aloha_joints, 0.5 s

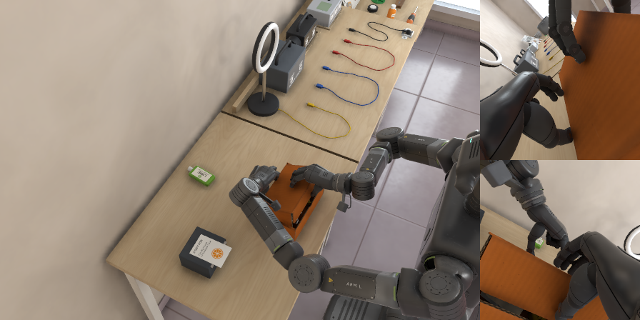R joints 54 28 -71 127 -10 -91 78, 487 -45 142, 55 10 -83, 83 -6 55, 61, tips -10 -11 118, 21 65 126, 4 65 126, -12 61 121, -27 65 111. L joints 69 8 -48 49 95 -73 -71, 590 -35 97, 6 -30 -95, 9 95 -29, 57, tips 15 -12 124, 23 -85 125, 7 -83 125, -10 -41 64, -21 -40 58. Torso joints 266. Base. Camera 252 777 1347, 30 -55 -78, -88 -47 -1
[1.203, 0.136, -0.843, 0.862, 1.655, -1.280, -1.248, 0.59, 0.015, -0.012, 0.124, 0.023, -0.085, 0.125, 0.007, -0.083, 0.125, -0.010, -0.041, 0.064, -0.021, -0.040, 0.058, 0.947, 0.495, -1.236, 2.212, -0.167, -1.595, 1.368, 0.64, -0.010, -0.011, 0.118, 0.021, 0.065, 0.126, 0.004, 0.065, 0.126, -0.012, 0.061, 0.121, -0.027, 0.065, 0.111, 0.266, 0.000, 0.000, 0.000]

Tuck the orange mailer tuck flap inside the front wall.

[1.205, 0.130, -0.841, 0.842, 1.661, -1.296, -1.274, 0.58, 0.015, -0.012, 0.124, 0.024, -0.082, 0.125, 0.007, -0.083, 0.125, -0.010, -0.041, 0.065, -0.021, -0.040, 0.058, 0.984, 0.485, -1.144, 2.148, 0.122, -1.612, 1.325, 0.49, -0.011, -0.006, 0.119, 0.021, 0.065, 0.126, 0.004, 0.065, 0.126, -0.012, 0.059, 0.121, -0.027, 0.064, 0.111, 0.266, 0.000, 0.000, 0.000]
